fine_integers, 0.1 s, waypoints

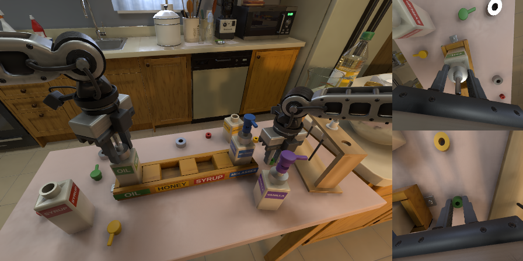R 407 -325 17, 0 0 -100, 0 -100 0, 21. L 415 99 142, 0 0 -100, 88 -47 0, 38. Base. Camera 124 -18 424, 75 -16 -64, -21 -98 0
40687,-32539,1681,31408,-15,-23,2097,41517,9922,14203,26954,16125,23,3795,0,0,0

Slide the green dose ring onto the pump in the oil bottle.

40668,-32513,1728,31413,-26,10,1612,41468,9900,14264,28929,12219,39,3049,-4,-2,3
